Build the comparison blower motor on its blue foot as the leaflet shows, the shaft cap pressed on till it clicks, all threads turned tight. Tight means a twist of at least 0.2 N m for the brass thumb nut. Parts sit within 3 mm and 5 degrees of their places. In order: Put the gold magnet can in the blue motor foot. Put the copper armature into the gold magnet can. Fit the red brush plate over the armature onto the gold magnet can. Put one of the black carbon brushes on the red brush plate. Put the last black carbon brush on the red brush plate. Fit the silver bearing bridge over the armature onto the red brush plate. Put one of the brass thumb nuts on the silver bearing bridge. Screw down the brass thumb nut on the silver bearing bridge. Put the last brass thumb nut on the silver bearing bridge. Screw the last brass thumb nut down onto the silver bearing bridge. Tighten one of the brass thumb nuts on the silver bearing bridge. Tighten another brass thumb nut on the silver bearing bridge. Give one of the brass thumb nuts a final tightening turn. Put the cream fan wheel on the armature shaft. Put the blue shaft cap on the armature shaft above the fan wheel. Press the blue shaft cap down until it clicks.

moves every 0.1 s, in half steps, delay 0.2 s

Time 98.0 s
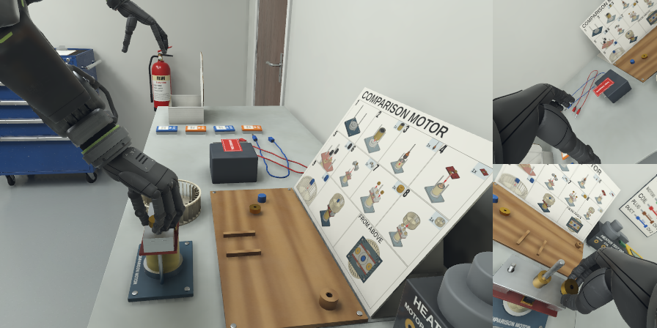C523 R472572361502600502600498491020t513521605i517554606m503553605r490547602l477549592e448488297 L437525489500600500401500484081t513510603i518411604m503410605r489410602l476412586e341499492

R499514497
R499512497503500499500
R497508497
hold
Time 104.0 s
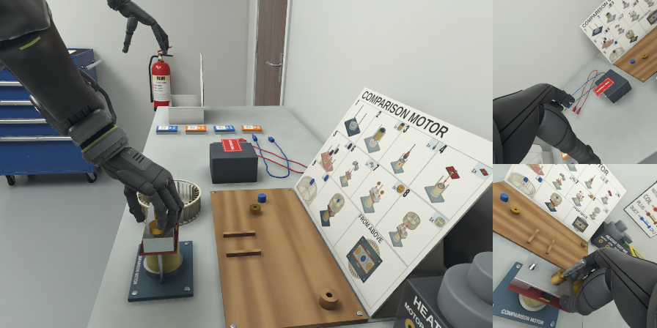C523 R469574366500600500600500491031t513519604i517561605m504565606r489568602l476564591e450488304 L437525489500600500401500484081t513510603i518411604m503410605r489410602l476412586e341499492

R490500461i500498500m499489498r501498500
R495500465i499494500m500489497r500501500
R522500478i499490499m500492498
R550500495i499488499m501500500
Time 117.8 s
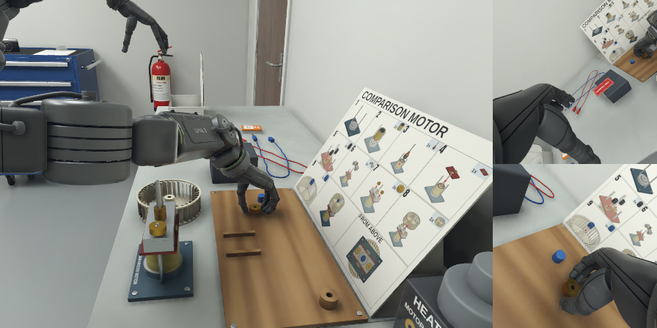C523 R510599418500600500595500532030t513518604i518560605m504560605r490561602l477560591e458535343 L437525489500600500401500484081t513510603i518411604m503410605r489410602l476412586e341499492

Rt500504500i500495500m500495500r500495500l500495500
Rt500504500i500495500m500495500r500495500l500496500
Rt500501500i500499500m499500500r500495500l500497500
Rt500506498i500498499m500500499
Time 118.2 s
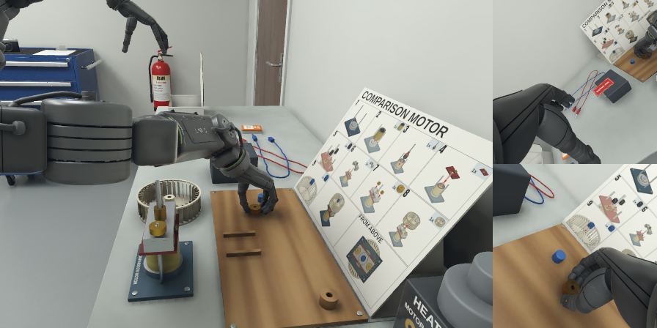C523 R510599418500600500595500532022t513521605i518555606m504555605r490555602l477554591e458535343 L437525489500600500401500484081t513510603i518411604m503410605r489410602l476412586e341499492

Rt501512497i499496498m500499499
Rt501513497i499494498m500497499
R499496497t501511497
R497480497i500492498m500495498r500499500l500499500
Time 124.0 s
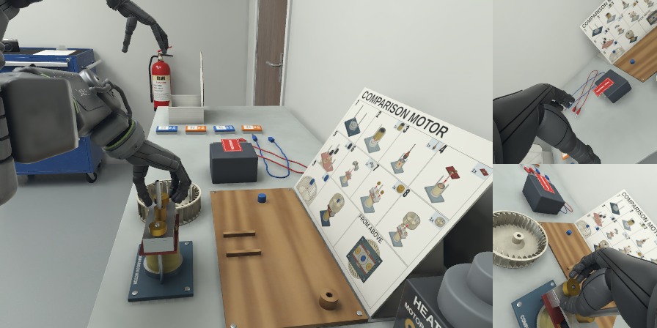C523 R468574382502600499582499557031t513518604i518561606m503561605r490561602l477563591e457517294 L437525489500600500401500484081t513510603i518411604m503410605r489410602l476412586e341499492

R459498510e503476516
R481498494e496472501
R499498479m500496499
R507498471m500494498r501495499
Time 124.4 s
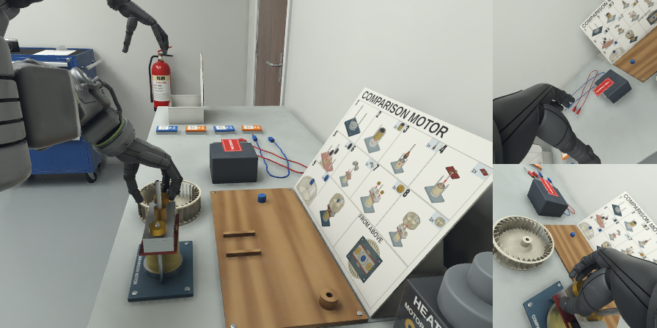C523 R464574384501600500582499557033t513518604i518561606m503565606r488566603l477563591e457515297 L437525489500600500401500484081t513510603i518411604m503410605r489410602l476412586e341499492

R513500466r501494499
R516500465m499490498r501494499
R516500463m499487497r500498500
R518500470i498495499m500488497r500501500
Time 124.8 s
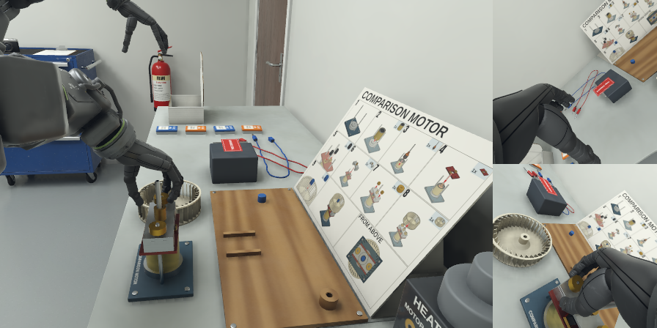C523 R465574381500600500582499557036t513517604i519564606m504568606r490561602l477563591e456513293 L436525490500600500401500484081t513510603i518411604m503410605r489410602l476412586e341500492

R530500497i497491499m500491498
R539500530i498489498m500501500
R529498545i499491498m500505501
R507500544i500499500m500506502e517492545
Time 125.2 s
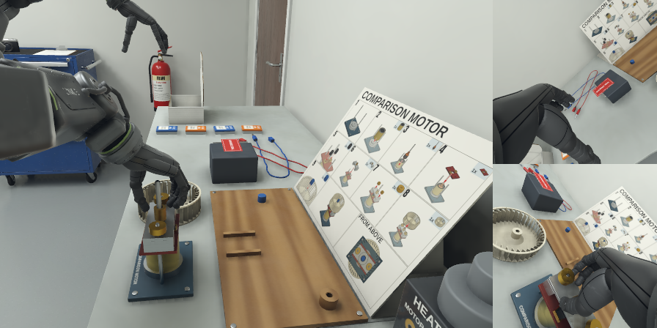C523 R469574378500600500582500557029t513517604i517563605m503555603r490561602l477563591e454514289 L437525489500600500401500484081t513510603i518411604m503410605r489410602l476412586e341500492

R488498536500500500500i501502501
R475498530t505507500i501503501
R456498513t507510500
R439500495t506512500
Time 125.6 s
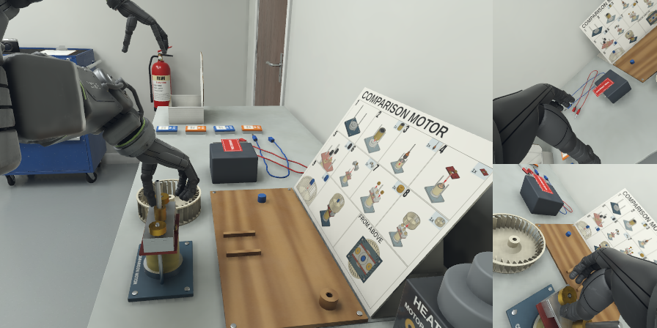C523 R471574385500600500582500557039t508509604i517560605m503561605r490561602l477563591e457513297 L437525489500600500401500484081t513510603i518411604m503410605r489410602l476412586e341500492

R451500477t502506500
R476498469t499500500
R500498468
R511500468t498497500m500498499r500493500
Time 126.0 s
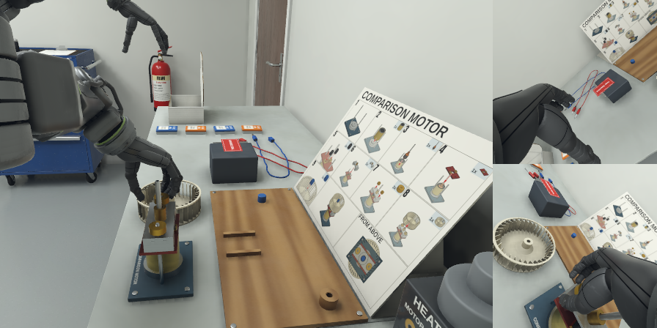C523 R463574385500600500582500557028t514520604i518561605m503562606r489566602l477563591e457513298 L437525490500600499401500484081t513510603i518411604m503410605r489410602l476412586e341500492

R516500465m500494499r500492499
R516500465m500491498r500493499
R516500465m500489498r500497500
R518500470m500489497r500501500
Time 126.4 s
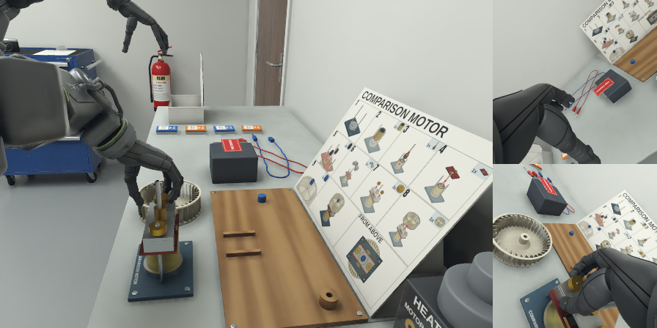C523 R465574381500600500582500557036t513518605i519565606m504568607r490561602l477563591e456513293 L437525489500600500401500484081t513510603i518411604m503410605r489410602l476412586e341499492

R530500497i498491499m500492498e501498503
R539500528i498489499m500499500r500502500e513496536
R530500543i498490499m500503501e519496546
R508500545i500498500m500504501e517494545
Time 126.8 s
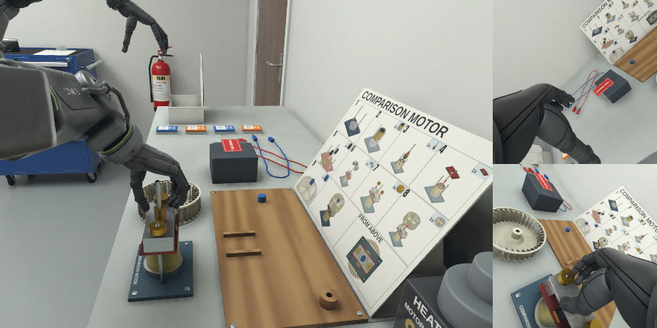C523 R469574378500600500582500557030t512517605i518563605m504557604r490561602l477563591e454514289 L437525489500600500401500484081t513510603i518411604m503410605r489410602l476412586e341499492

R488500538i501502501
R475498532t505506500
R453498514t507510500
R439500495t507512499
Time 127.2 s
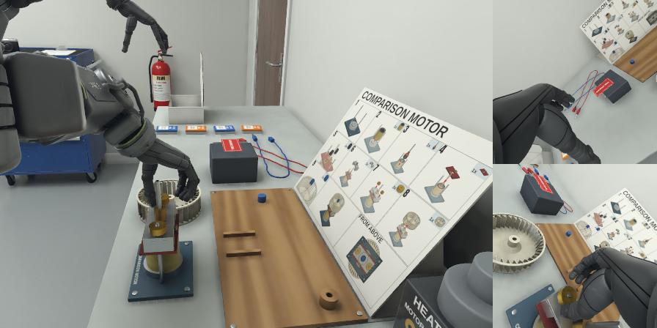C523 R471574385500600500582501557038t507509604i518559605m504560605r490561602l477563591e457513297 L437525489500600500401500484081t513510603i518411604m503410605r489410602l476412586e341500492

R451500477t503506499
R478498470t499500500
R500498466
R511500466r500493499
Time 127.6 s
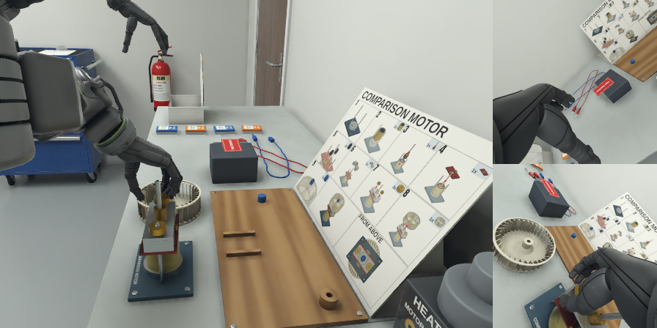C523 R463574385500600500582500557028t514520604i518560606m504561605r489566603l477563591e458513298 L437525490500600499401500484081t513510603i518411604m503410605r489410602l476412586e341500492

R514500465r500492499
R516500465t500499500m499492499r500493499
R516500465i499499499m499489498r500498500
R518502470i498494499m499489498r500501500e490496480
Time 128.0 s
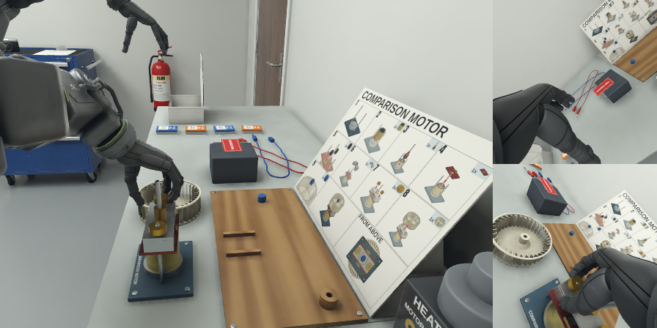C523 R465574381500600500582500557036t513518604i519564606m504569606r489561602l477563591e456513293 L437525490500600500401500484081t513510603i518411604m503410605r489410602l476412586e341499492

R530502497i498490498m500492498
R539500528i498488498m500499500r500502500
R530498543i499490498m500503501
R508498545i500499500m500504501
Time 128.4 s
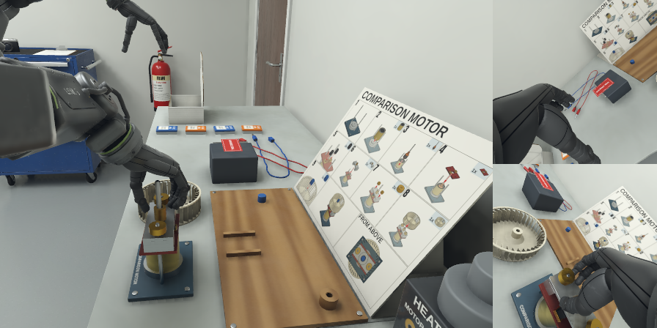C523 R469574378500600500582500557030t513518604i518563605m503557604r489561602l477563591e454513290 L437525489500600500401500484081t513510603i518411604m503410605r489410602l476412586e341499492

R488500538i501503501
R475500532
R453500514t507510500
R439500495t507511499e500492500
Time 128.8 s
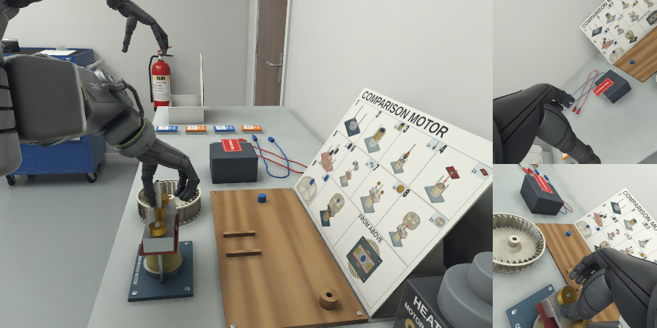C523 R471574385500600500582500557038t507509604i518560605m503561605r489562602l477563591e457513297 L437525489500600500401500484081t513510603i518411604m503410605r489410602l476412586e341499492

R452498478t503506500
R478498470t499500500
R500498466
R511500466r500494500
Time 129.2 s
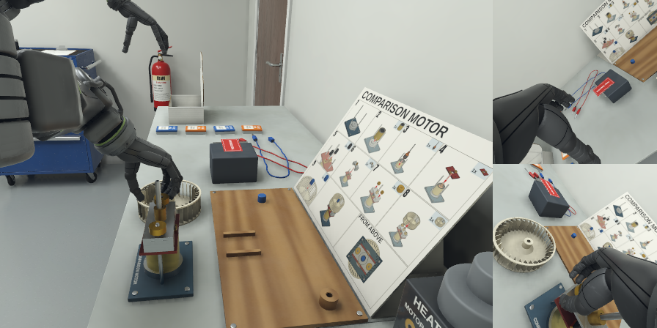C523 R463574385500600500582500557029t514520604i518561605m503561605r489566602l477563591e457512299 L437525490500600499401500484081t513510603i518411604m503410605r489410602l476412586e341500492

R514500465m500495499r501492499
R516500465t500499500m500491498r501493499
R516500465m500489498r500498500
R516500470m500489498r500501500
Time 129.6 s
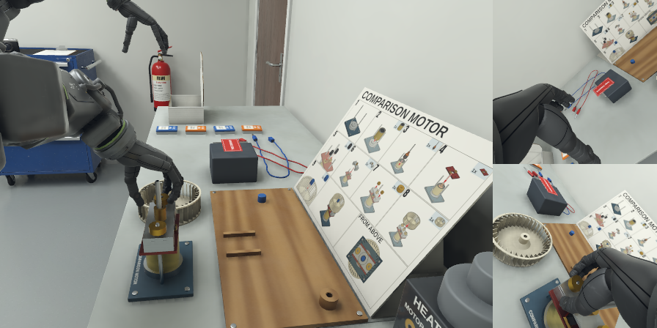C523 R465574381500600500582500557036t513518604i519565606m504569606r490561602l477563591e456512294 L437525490500600500401500484081t513510603i518411604m503410605r489410602l476412586e341500492

R511500497i498490499m500492498r500502500
R508500526i498488499m500499500
R504500533i498488499m500503501
R501500523i499491499m500504501
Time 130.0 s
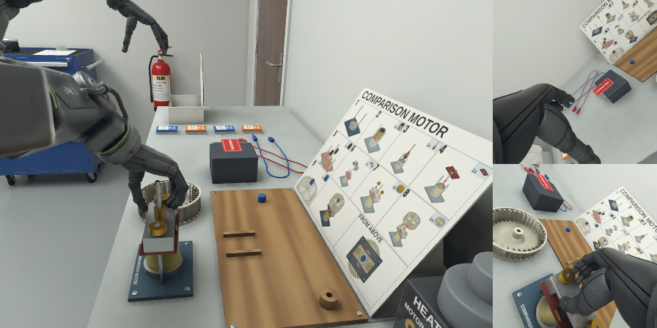C523 R468574377500600500582500557032t513518604i518568606m504557604r490561602l477563591e454513290 L437525489500600500401500484081t513510603i518411604m503410605r489410602l476412586e341500492

Ri500494499
hold
Ri501499500
Ri501500500
